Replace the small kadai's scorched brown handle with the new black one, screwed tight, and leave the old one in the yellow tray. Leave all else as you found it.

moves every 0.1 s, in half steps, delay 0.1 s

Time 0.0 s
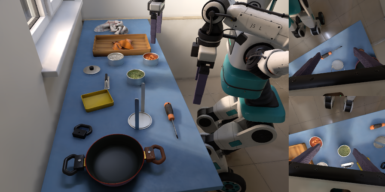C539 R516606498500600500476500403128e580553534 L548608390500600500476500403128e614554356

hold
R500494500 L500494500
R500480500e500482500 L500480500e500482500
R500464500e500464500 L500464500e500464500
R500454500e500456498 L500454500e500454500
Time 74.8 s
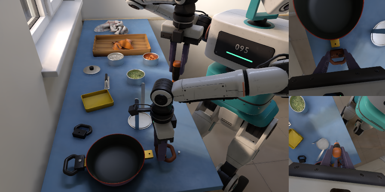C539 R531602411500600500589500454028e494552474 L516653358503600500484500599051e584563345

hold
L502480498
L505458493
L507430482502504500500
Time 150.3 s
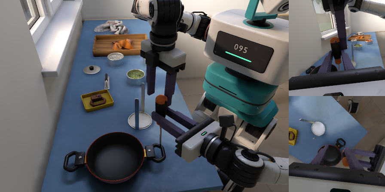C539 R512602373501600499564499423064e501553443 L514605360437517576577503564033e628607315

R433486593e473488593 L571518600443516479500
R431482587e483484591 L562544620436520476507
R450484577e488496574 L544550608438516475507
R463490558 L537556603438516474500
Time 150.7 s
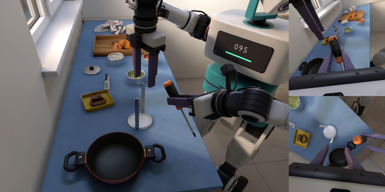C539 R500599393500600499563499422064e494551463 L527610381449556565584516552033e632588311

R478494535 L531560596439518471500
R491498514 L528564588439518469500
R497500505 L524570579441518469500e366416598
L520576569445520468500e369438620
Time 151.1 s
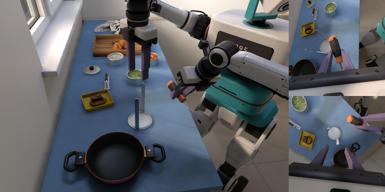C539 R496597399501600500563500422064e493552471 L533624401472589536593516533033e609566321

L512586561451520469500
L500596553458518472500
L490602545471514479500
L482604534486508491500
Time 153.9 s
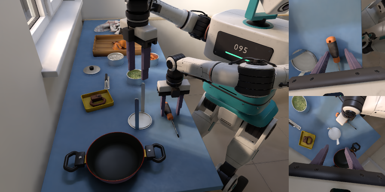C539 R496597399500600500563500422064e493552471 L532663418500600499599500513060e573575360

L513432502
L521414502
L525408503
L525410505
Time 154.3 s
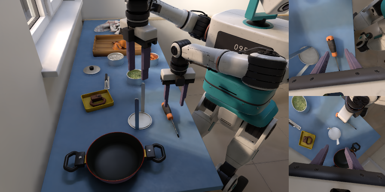C539 R496597399501600500563500422064e493552471 L535647418500600499599500513060e575567357

L521430504
L515458501
L506480501
L502492502
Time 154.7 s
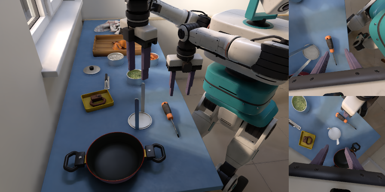C539 R496597399501600500563500422064e493552471 L539634419500600499599500513060e578559356

hold
hold
hold
hold
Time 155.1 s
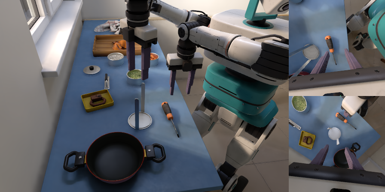C539 R496597399500600500563500422064e493552471 L539634419500600499599500513060e578559356

hold
hold
hold
hold
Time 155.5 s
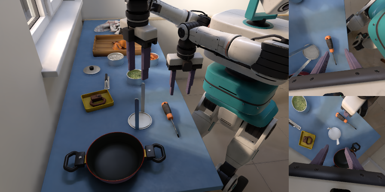C539 R496597399500600500563500422064e493552471 L539634419500600499599500513060e578559356

done
